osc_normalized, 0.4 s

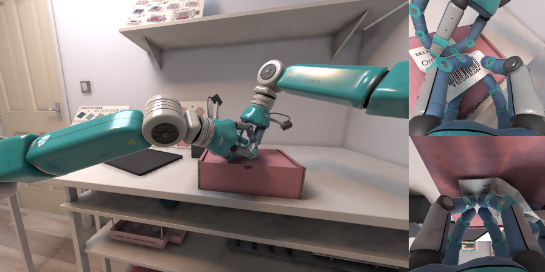R 590 -38 891, 0 36 -93, -68 69 26, 8, tips 0 -10 122, 11 0 123, 0 12 123, -12 0 123. L 515 -43 914, 58 -75 -32, -13 -47 87, 22, tips 0 16 123, 16 0 124, 0 -19 123, -21 0 123. Base. Head 9 10. Camera 169 14 994, 97 15 -17, 15 -99 0

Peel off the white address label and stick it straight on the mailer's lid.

[0.000, 0.000, 0.000, 0.000, 0.000, 0.000, 0.71, 0.000, -0.007, 0.001, 0.010, 0.000, 0.001, 0.000, 0.000, 0.000, 0.000, 0.000, 0.000, 0.000, 0.000, 0.000, 0.000, 0.000, 0.000, 0.61, 0.000, 0.000, 0.000, 0.000, 0.000, 0.000, 0.000, 0.008, 0.006, 0.000, 0.000, 0.000, 0.000, 0.000, 0.000, 0.000, 0.000]
